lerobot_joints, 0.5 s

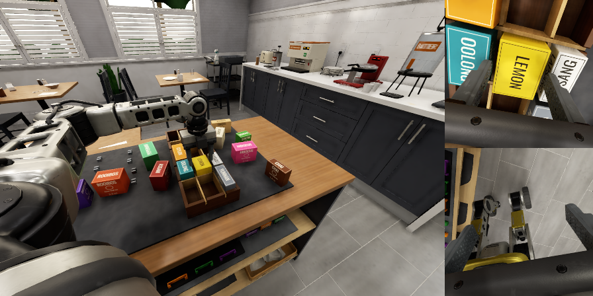R joints 119 55 -88 130 -61 98 -102, 291 -179 266, 0 0 -100, 0 -100 0, 110. L joints 75 70 -76 99 85 -90 87, 431 375 100, 0 0 -100, 86 -52 0, 66. Torso joints 441. Base. Head 35 35. Camera 112 51 471, 66 47 -58, 58 -81 0
{"right_j1.pos": 118.7, "right_j2.pos": 54.7, "right_j3.pos": -88.3, "right_j4.pos": 130.5, "right_j5.pos": -60.9, "right_j6.pos": 97.8, "right_j7.pos": -101.9, "right_grip.pos": 100, "left_j1.pos": 75.0, "left_j2.pos": 69.8, "left_j3.pos": -76.2, "left_j4.pos": 98.7, "left_j5.pos": 85.2, "left_j6.pos": -90.5, "left_j7.pos": 87.1, "left_grip.pos": 60, "t1.pos": 441.0, "forward.pos": 0.0, "left.pos": 0.0, "turn_left.pos": 0.0, "pan.pos": 35.4, "tilt.pos": 35.5}

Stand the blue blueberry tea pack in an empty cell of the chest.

{"right_j1.pos": 118.7, "right_j2.pos": 54.7, "right_j3.pos": -88.3, "right_j4.pos": 130.5, "right_j5.pos": -60.9, "right_j6.pos": 97.8, "right_j7.pos": -101.9, "right_grip.pos": 100, "left_j1.pos": 74.7, "left_j2.pos": 83.0, "left_j3.pos": -73.6, "left_j4.pos": 107.7, "left_j5.pos": 88.8, "left_j6.pos": -91.6, "left_j7.pos": 90.3, "left_grip.pos": 60, "t1.pos": 441.0, "forward.pos": 0.0, "left.pos": 0.0, "turn_left.pos": 0.0, "pan.pos": 35.4, "tilt.pos": 35.5}
